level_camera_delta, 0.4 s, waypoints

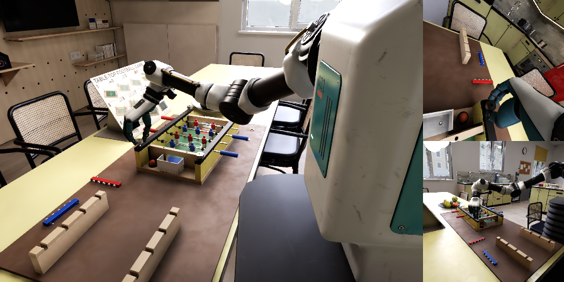R -245 413 840, -3 100 -4, -85 -4 -53, 16, tips 15 32 124, 23 64 125, 6 61 125, -10 43 56, -22 42 51. Base. Camera 1286, 0 45 90, 100 0 0

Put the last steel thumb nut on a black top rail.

R502504500500543500485t503526490i498484494m499488494r500500500l500500500 B500500500
